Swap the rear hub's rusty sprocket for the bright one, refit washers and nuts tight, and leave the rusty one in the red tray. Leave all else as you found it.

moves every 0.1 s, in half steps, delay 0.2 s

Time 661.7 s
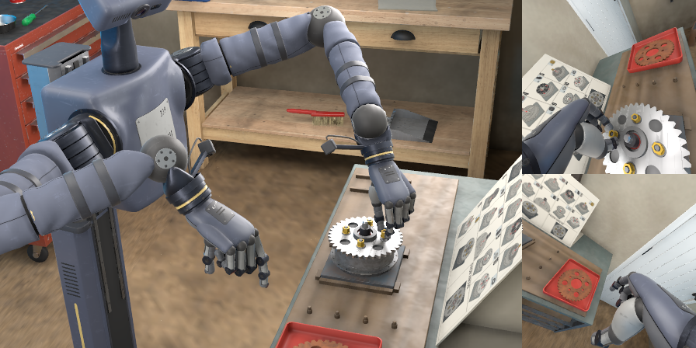C528 R484680502500600500591500458056t515499625i515595626m506544574r490540565l478539559e387649485 L555713581500600500464500593003t515466625i515440626m506456574r490460566l479460559e532636677

L500500500500550500500t500496499i500503499
L503502501500564500500t501490497i501507497m500500499r500500499l500500499
L503500501500572500500t501485495i502512495m500500497r500500497l500500497
L501500502500578500500t501484495i502514495
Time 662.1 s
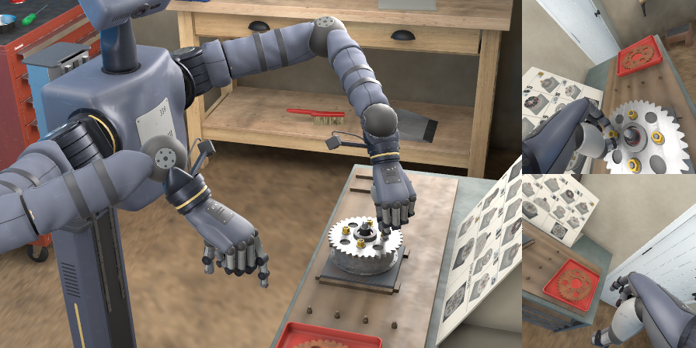C528 R484680502500600500591500458056t515499625i515595626m506544574r490540565l478539559e387649485 L555713581500600501501499600002t516465624i516441625m506456573r490460565l479460559e534647678

L500500500500590500500m500500497r500500497e507548445
L502500499500602500500t500487496m500500497r500500497l501499498
L501500497500608500500m500500497l501499498e497522390
L499500498500608500500m500500497r500500497l500499498
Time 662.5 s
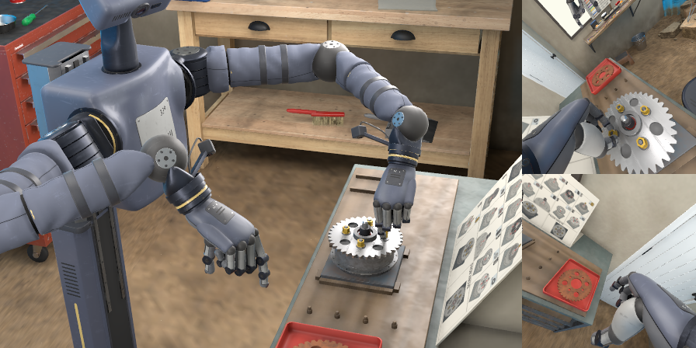C528 R484680502500600500591499458056t515499625i515595626m506544574r490540565l478539559e386649485 L555713581500600500557500582000t516464624i516441626m506456570r490460562l479460556e535658667

L500500500500608500500
L500500500502604499500m500500497r500499497l500500498
L500500500504588498500
L500498500504566498500m500500497r500499498l500499498
